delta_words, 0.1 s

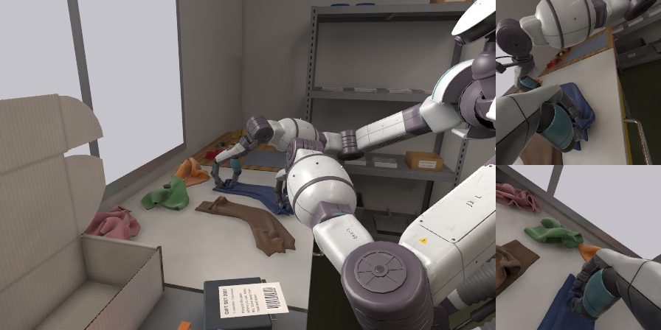R -79 450 1131, -4 100 0, -97 -4 23, 21, tips 21 38 152, 30 79 155, 6 80 154. L 139 453 941, -1 100 2, 32 3 -95, 1, tips 23 -52 148, 30 -73 152, 6 -74 152. Base. Camera 1273, 0 31 95, 100 -1 0

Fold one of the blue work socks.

R right 3 down 4 tipaway 0 close 5t500501501i500495500m500496501 L left 1 down 2 away 3 tipaway 0 close 1t501490497i499510498m500504500 B500500500
